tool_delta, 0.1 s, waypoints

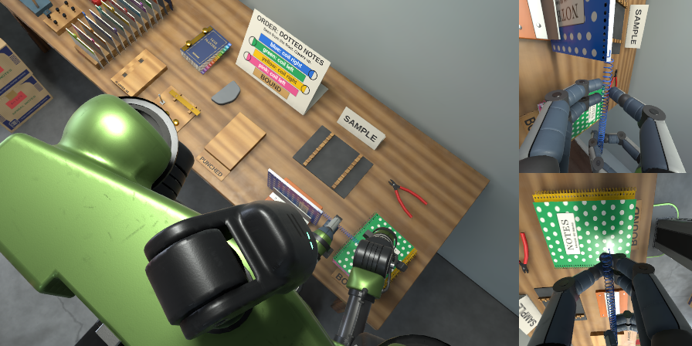R 293 1193 205, 0 100 0, -67 0 -74, 0, tips 0 -1 142, 12 0 145, -12 0 145. L 196 1172 281, 49 64 60, 45 -77 46, 8, tips 0 13 145, 12 -12 146, -12 -12 146. Base. Camera 1336, -1 94 35, 100 1 0

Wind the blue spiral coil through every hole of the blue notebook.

R501499500t500516490i500486492m500486492 L499501499560499501492t500492497i500504499m500506498 B500500500
